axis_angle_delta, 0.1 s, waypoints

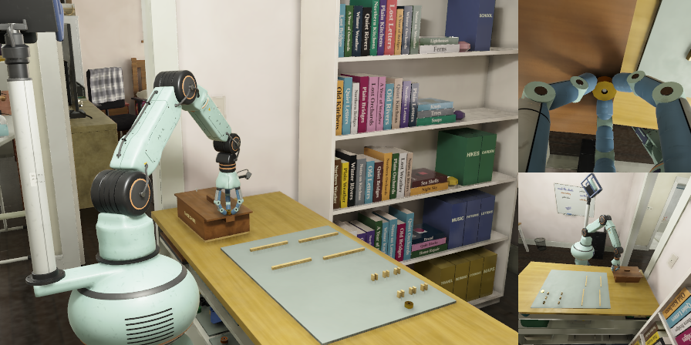R 333 -439 918, 0 0 -100, -94 33 0, 19, tips 0 -17 147, 15 9 146, -15 9 147. Base. Camera -1361 248 1586, 87 -41 -28, -43 -90 -1

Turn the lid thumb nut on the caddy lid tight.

position: 0.0 0.0 0.1; rotation: 0.00 0.00 -1.00 20.0; gripper: 2.6; thumb: 0.0 -0.4 0.0; index: 0.4 0.2 0.0; middle: -0.4 0.2 0.0
base: 0.0 0.0 0.0
